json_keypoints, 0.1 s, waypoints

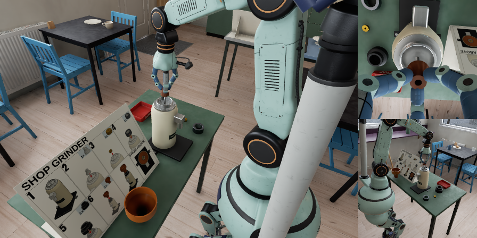R 382 -107 307, 0 0 -100, 45 89 0, 15, tips 0 -15 146, 15 9 146, -13 8 146. Base. Camera 35 508 742, 32 -70 -64, -89 -46 6
{"arm": {"points": [382.1, -107.5, 426.7, 373.8, -123.3, 306.7, 389.7, -91.7, 306.6], "thumb": [0.0, -14.7, 146.1], "index": [14.9, 8.5, 145.6], "middle": [-13.1, 7.8, 145.8]}, "base": [0.0, 0.0, 0.000]}

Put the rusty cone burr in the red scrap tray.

{"arm": {"points": [382.3, -107.5, 442.1, 377.2, -116.6, 322.1, 386.3, -98.3, 322.1], "thumb": [0.0, -3.2, 140.6], "index": [-0.2, -0.5, 137.6], "middle": [1.9, -1.2, 137.8]}, "base": [-0.3, 0.2, 0.000]}
